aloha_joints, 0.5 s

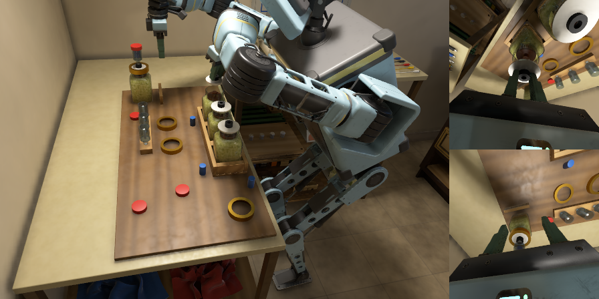R joints 135 52 -84 87 98 -107 38, 546 -343 234, 1 0 -100, 1 100 0, 70. L joints 141 -2 -85 101 -84 76 -134, 374 -155 219, 18 -29 -94, 86 50 1, 23. Torso joints 356. Base. Camera 595 833 735, -20 -74 -64, -97 22 5
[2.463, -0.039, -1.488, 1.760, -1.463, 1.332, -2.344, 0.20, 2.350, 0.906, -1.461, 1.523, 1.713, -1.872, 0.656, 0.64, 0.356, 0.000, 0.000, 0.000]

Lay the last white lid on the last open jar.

[2.448, -0.037, -1.504, 1.772, -1.483, 1.317, -2.334, 0.13, 2.350, 0.906, -1.461, 1.523, 1.713, -1.872, 0.656, 0.64, 0.356, 0.000, 0.000, 0.000]
